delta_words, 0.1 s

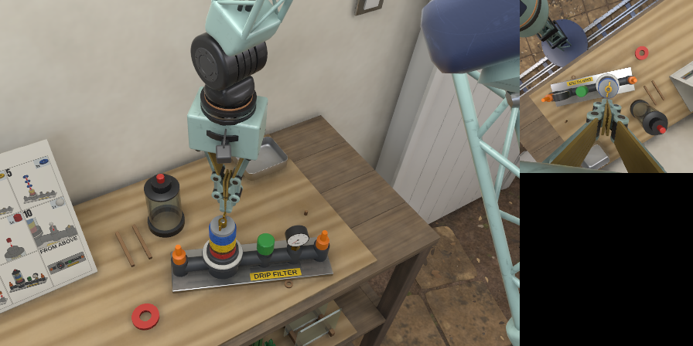R -24 771 637, 0 100 0, -98 0 19, 0. Base. Camera 1805, 4 73 68, 100 -5 0

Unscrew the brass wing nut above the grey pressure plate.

R left 3 cw 1 B500500500
